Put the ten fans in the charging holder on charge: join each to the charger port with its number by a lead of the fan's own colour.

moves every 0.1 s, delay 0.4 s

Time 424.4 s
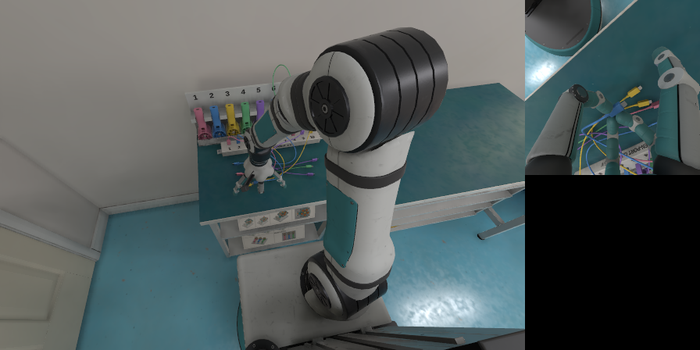C556 R499674360496600508481492598010t500487632i590471644m506512632r492511632l408470644e530535298 E490556

R480478522522480501500
R480485522521481499500
R477486527524479496500
R472487533528477494500
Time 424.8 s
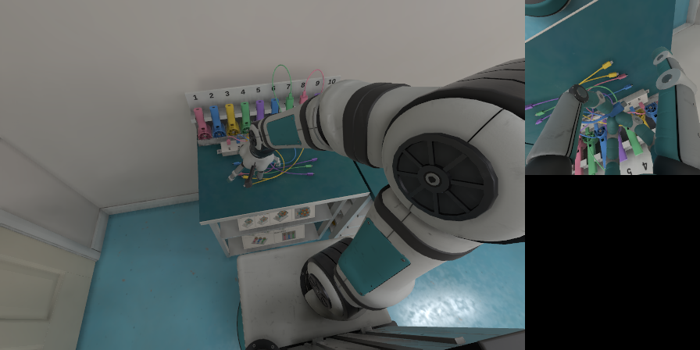C556 R492651366479591537463458583010t500487632i590471645m506512632r492511632l411471645e541530275 E490556

R472489531527479493500
R477491526523484492500
R482492523522488492500
R481493524523488490500
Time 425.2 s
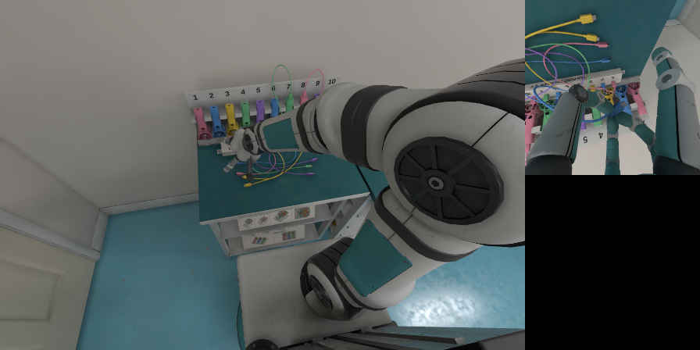C556 R482644378467575558439437548010t500487632i589471645m506512632r492511632l411471645e541530274 E490556

R479494527527488486500
R478496530530489483500
R478499531532491480500
R480502532533494478500
